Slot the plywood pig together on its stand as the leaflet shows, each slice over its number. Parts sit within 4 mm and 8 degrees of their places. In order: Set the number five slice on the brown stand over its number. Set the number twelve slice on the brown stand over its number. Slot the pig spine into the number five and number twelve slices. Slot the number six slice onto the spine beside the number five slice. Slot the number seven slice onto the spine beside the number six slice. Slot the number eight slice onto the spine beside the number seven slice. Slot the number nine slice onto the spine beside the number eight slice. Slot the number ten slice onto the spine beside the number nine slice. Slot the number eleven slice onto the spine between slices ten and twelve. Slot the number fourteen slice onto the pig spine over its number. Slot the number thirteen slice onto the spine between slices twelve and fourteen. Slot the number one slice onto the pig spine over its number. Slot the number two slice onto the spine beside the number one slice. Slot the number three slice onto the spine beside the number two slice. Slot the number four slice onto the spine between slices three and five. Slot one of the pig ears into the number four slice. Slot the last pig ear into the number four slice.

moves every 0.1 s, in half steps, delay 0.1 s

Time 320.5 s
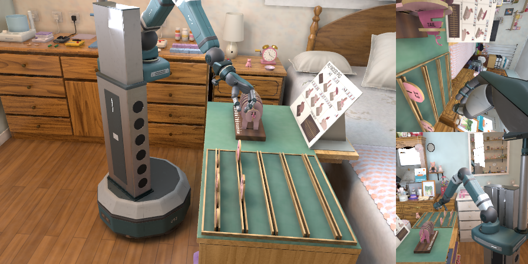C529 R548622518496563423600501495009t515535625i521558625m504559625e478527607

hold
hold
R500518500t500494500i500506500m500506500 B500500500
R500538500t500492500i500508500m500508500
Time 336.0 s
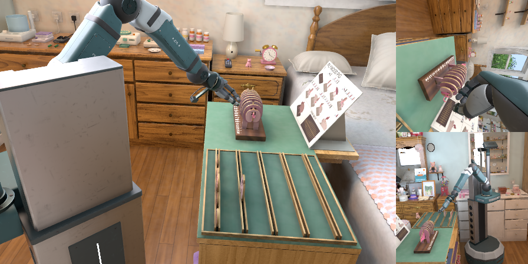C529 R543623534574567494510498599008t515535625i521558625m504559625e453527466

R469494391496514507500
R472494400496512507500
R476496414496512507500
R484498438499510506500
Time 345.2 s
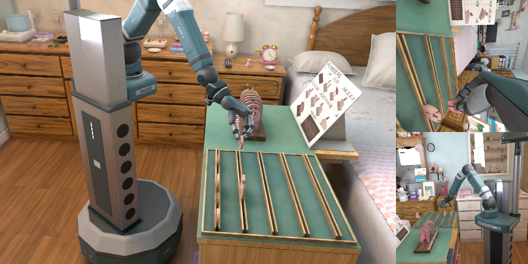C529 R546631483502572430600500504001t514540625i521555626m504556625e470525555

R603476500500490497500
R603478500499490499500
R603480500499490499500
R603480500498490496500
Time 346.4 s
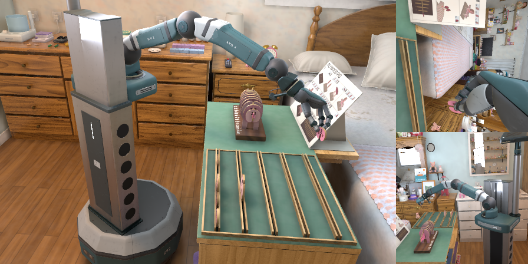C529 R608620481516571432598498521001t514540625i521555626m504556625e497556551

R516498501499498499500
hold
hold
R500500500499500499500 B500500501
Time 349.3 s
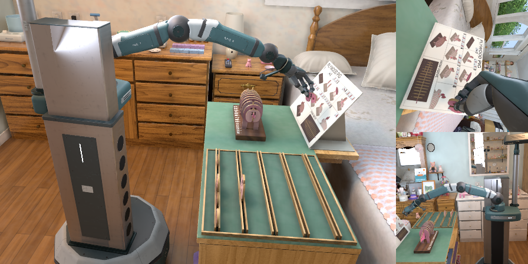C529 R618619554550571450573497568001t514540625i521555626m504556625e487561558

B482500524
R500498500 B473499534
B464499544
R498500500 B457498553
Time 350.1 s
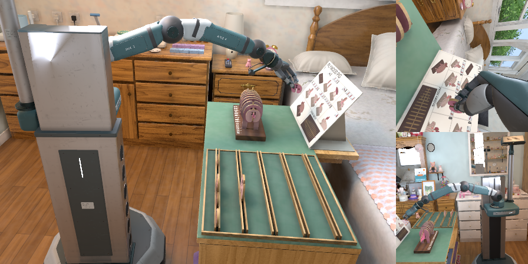C529 R608619581561571463554497584001t514540625i521555626m504556625e479561552

B439496580
B440496580
B442496580
B445496575
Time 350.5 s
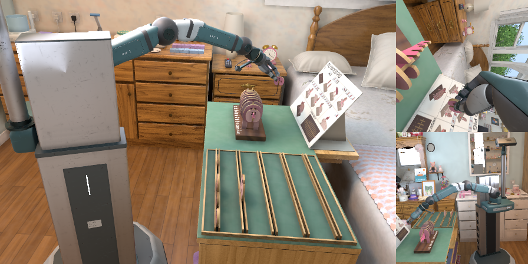C529 R592619601567571479533497594001t514540625i521555626m504556625e474561544

B450496567
B455497560
R500500500 B462498549
B470498539
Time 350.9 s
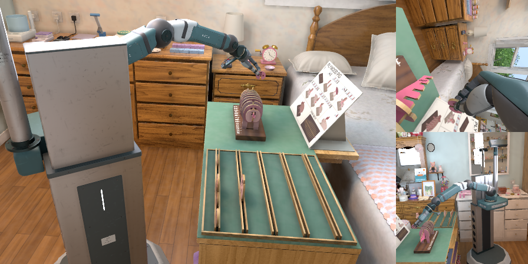C529 R574619617570571493513497599001t514540625i521555626m504556625e470561536

R500500500 B478499530
R500500500 B487499518
R503500499
Rt502517494m501494497
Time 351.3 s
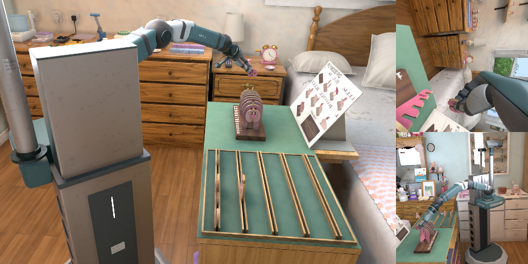C529 R567619621571571499504497600001t514540625i521555626m504556625e470561532

R500500500
hold
hold
hold
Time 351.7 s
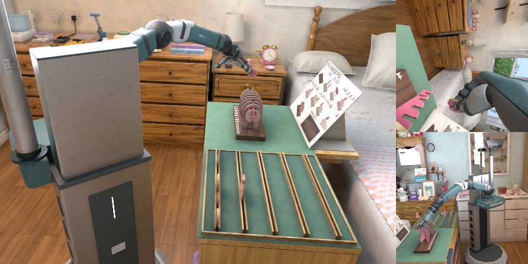C529 R567619621571571499504497600001t514539625i521554626m505556625e470561532

hold
hold
hold
R495514504503502504500
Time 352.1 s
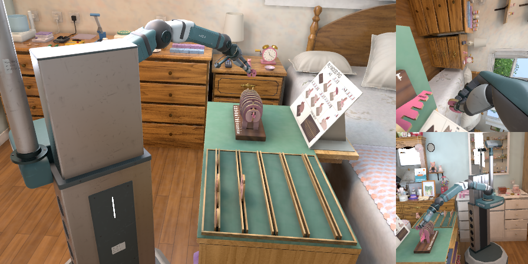C529 R566619622571571499504497600001t514539625i521554626m505556625e470561532

R492530507504504509500
R491550509503504508500
R495560506502502505500
R496556503
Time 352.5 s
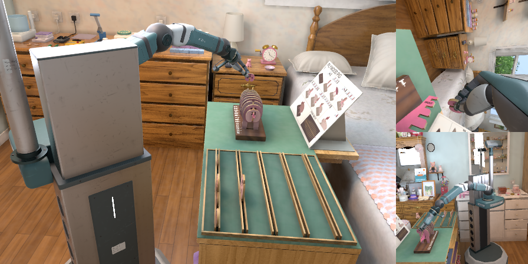C529 R565627623567574499507496600001t514539625i521554626m505556625e470564533

R499538502
R498520499
hold
R500500500
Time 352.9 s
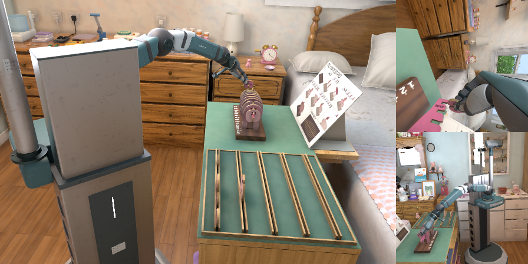C529 R565634623567574499507495600001t514539625i521554626m505556625e471568534

hold
hold
R500502500
R500506500
R500518500502500501500
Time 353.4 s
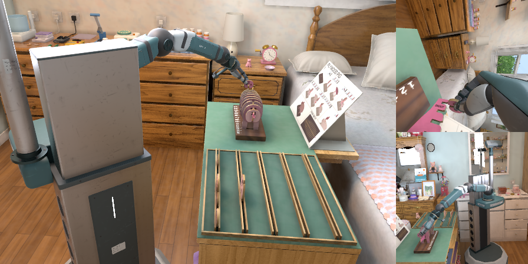C529 R565634623567574499507495600001t514539625i521554626m505556625e471569534

R500528500
R498524499
R500508500500500500500
R500500500
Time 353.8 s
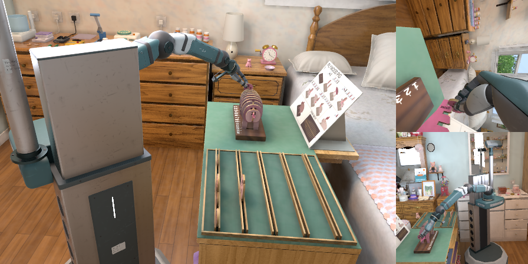C529 R565639623567574499507495600001t514539625i521554626m505556625e472571535

hold
hold
hold
R498500499
R498504499
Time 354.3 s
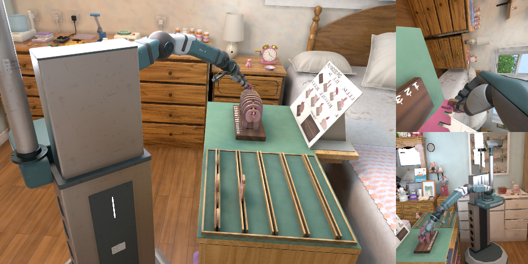C529 R565639623567574499507495600001t514539625i521554626m505556625e472571535

R500516500
R500526500t503517494
R500520500
hold
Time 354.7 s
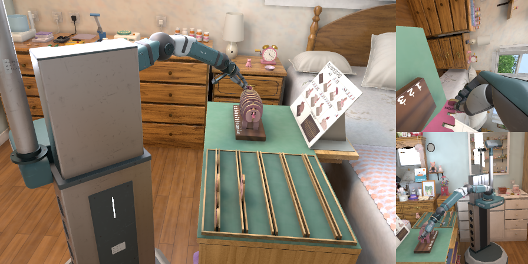C529 R565642623567574499507495600001t514539625i521554626m505556625e472573535

hold
Rt503513495i500490496m500496498
Rt501505499i500497499m500499500
Rt500499500i500501500m500501500
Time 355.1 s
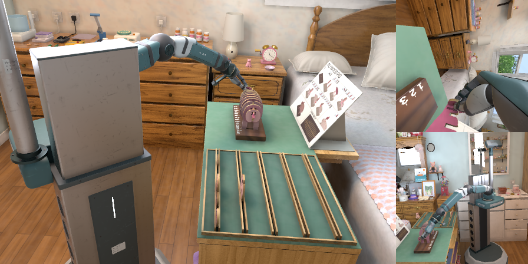C529 R565642623567574499507495600001t514539625i521554626m505556625e472573535

Rt500497500i499503500m500503500
Rt500496500i499504500m500505500
hold
Rt500498500i500502500m500502500
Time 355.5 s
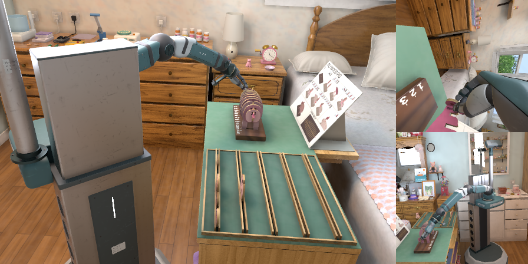C529 R565642623567574499507495600008t514535625i520558626m505560625e472573535

R500500500
Ri500501500m500499500
R498498499i500500499m500498500
R496494500t501500499
R486478502500498500500
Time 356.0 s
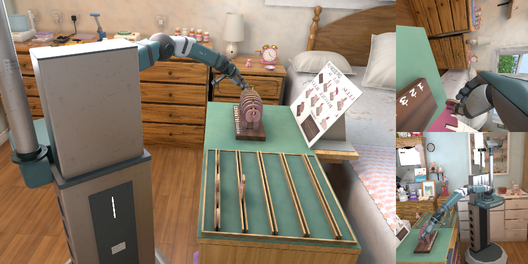C529 R564642623567574499507495600010t514534625i520559626m505560625e472573535

R477456501
R475428496500498500500
R479412484i501500500
R476430451500502500500t500501500
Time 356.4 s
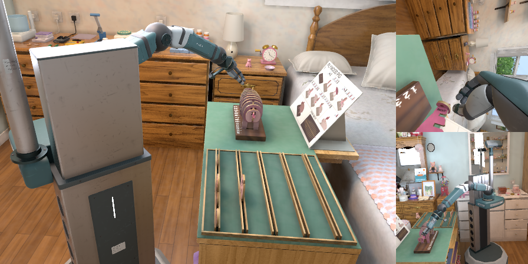C529 R560631623567574500506495600010t515534624i521559625m505559625e469564534

R469462416499506502500
R466486397499506502500
R465494394497506501500
R467498390497508501500
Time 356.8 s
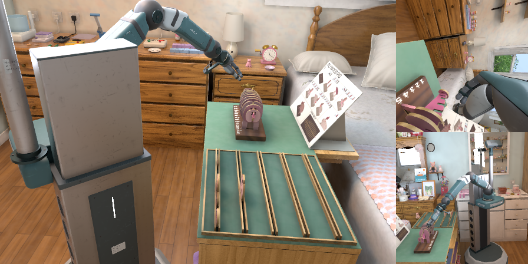C529 R553624606567574498509495599009t515535624i521559625m505559625e464544525

R468498391497508501500
R469500390496508500500
R471500390496508500500
R472498389496510500500
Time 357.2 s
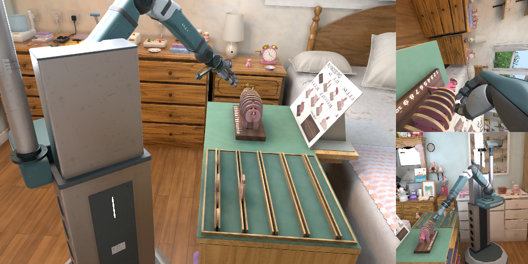C529 R546623584567574493514496599009t515535624i521559625m505559625e458530515

R472498389497510501500
R473498387496512500500
R475498388496512500500
R476498389496512500500
